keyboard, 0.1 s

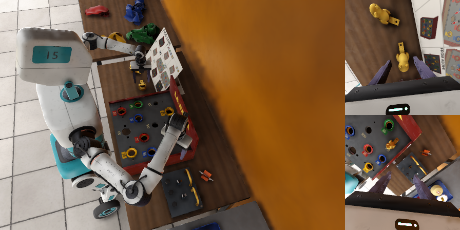R 73 1071 513, 0 100 0, 84 0 -55, 80. L -132 1318 1161, -1 100 0, 99 1 16, 80. Base. Camera 1400, 5 83 56, 100 -6 0

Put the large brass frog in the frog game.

L> d1 f12
